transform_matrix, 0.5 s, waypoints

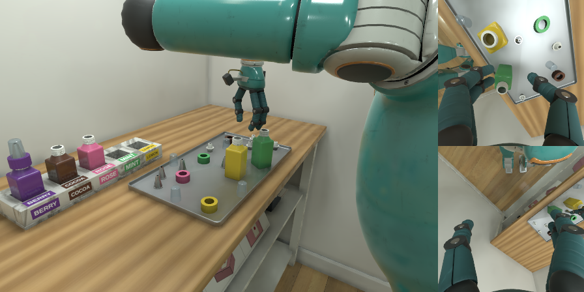R 293 -84 1162, 0 0 -100, 0 100 0, 126, tips 0 -75 146, 12 74 147, -12 74 147. L 410 225 945, 1 0 -100, 98 19 1, 56, tips 0 37 146, 12 -36 147, -12 -36 147. Base. Camera -246 528 1170, 87 -30 -39, -31 -95 3
right matrix: -1.000 0.002 -0.002 0.293 0.002 1.000 0.000 -0.084 0.002 0.000 -1.000 1.162; gripper: 0.126; thumb: 0.000 -0.075 0.146; index: 0.012 0.074 0.147; middle: -0.012 0.074 0.147
left matrix: -0.190 0.982 0.008 0.410 0.982 0.190 0.002 0.225 0.001 0.008 -1.000 0.945; gripper: 0.056; thumb: 0.000 0.037 0.146; index: 0.012 -0.036 0.147; middle: -0.012 -0.036 0.147
base: 0.000 0.000 0.000

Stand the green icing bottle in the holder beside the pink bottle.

right matrix: -1.000 0.002 0.001 0.292 0.002 1.000 0.002 -0.084 -0.001 0.002 -1.000 1.162
left matrix: -0.117 0.993 0.014 0.403 0.993 0.117 0.001 0.169 0.000 0.014 -1.000 0.940; gripper: 0.057; thumb: 0.000 0.038 0.146; index: 0.012 -0.037 0.147; middle: -0.012 -0.037 0.147
base: 0.000 0.000 -0.001
